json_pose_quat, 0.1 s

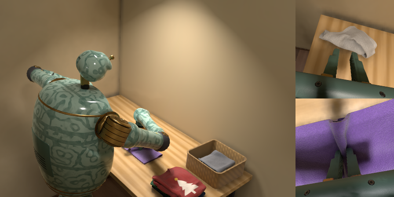R 444 50 18, -1 1 -100, 0 100 1, 10. L 312 544 148, 7 69 -72, 100 -4 6, 24. Base. Camera -548 -1109 1041, 60 68 -42, 76 -64 6
{"right": {"position": [0.444, 0.050, 0.018], "rotation": [0.005, 0.001, -1.000, -0.005], "gripper": 0.010}, "left": {"position": [0.312, 0.544, 0.148], "rotation": [0.241, -0.660, -0.651, -0.288], "gripper": 0.024}, "base": [0.000, 0.000, 0.000]}

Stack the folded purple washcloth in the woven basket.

{"right": {"position": [0.444, 0.050, 0.015], "rotation": [0.007, 0.001, -1.000, -0.005], "gripper": 0.006}}
